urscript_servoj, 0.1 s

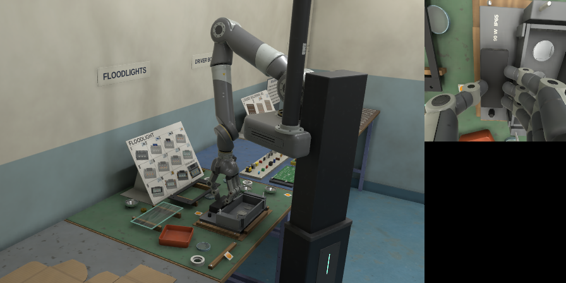R joints -8 60 14 139 41 -25 145, 307 115 81, 0 0 -100, -92 -40 0, 25, tips 0 -25 175, 30 23 178, 0 23 178, -30 23 178. Torso joints 989. Base. Camera -931 1114 830, 76 -57 -31, -59 -81 4
servoj([-0.1351, 1.0463, 0.2479, 2.4259, 0.7124, -0.4398, 2.5375])
rq_move(213)
set_thumb([0.000, -0.025, 0.175])
set_index([0.030, 0.023, 0.178])
set_middle([0.000, 0.023, 0.178])
set_ring([-0.030, 0.023, 0.178])
set_torso([0.989])
set_base([0.000, 0.000, 0.0000])

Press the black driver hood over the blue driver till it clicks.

servoj([-0.1342, 1.0446, 0.2486, 2.4277, 0.7121, -0.4403, 2.5378])
rq_move(203)
set_thumb([0.000, -0.028, 0.176])
set_index([0.030, 0.026, 0.178])
set_middle([0.000, 0.026, 0.178])
set_ring([-0.030, 0.026, 0.178])
set_base([0.000, 0.000, -0.0001])
